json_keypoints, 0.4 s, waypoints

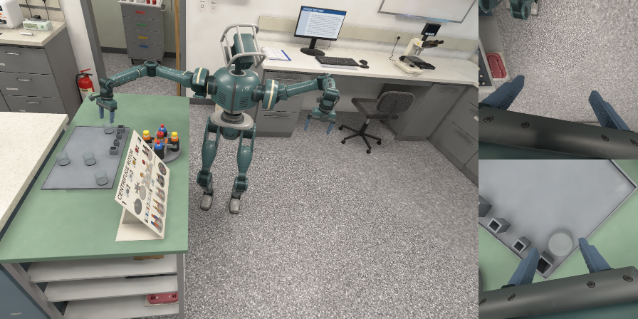R 297 -708 99, 22 -9 -97, -37 -93 0, 67. L 335 473 285, 0 0 -100, 0 100 0, 110. Base. Camera 1545 81 1034, -76 1 -65, -10 99 13
{"right": {"points": [270.6, -697.8, 215.6, 312.9, -667.9, 99.0, 280.5, -748.9, 99.0]}, "left": {"points": [335.4, 473.0, 404.6, 335.4, 538.0, 284.6, 335.6, 408.0, 284.6]}, "base": [0.0, 0.0, 0.000]}

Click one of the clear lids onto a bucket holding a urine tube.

{"right": {"points": [269.9, -699.2, 164.1, 312.3, -670.2, 47.2, 279.4, -751.0, 47.8]}, "left": {"points": [335.2, 473.1, 404.5, 335.2, 538.2, 284.5, 335.4, 408.2, 284.5]}}
